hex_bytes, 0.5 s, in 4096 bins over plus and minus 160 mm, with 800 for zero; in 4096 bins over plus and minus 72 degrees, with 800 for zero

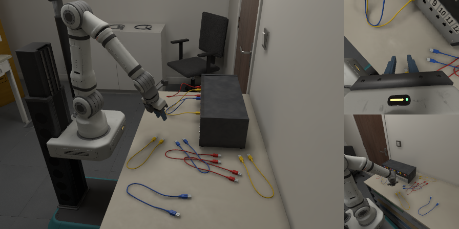R -58 652 1086, 27 91 30, 73 0 -68, 30. Base. Camera 745, -1 51 86, 100 1 0

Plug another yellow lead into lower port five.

42587381188D8746D4B91800800800
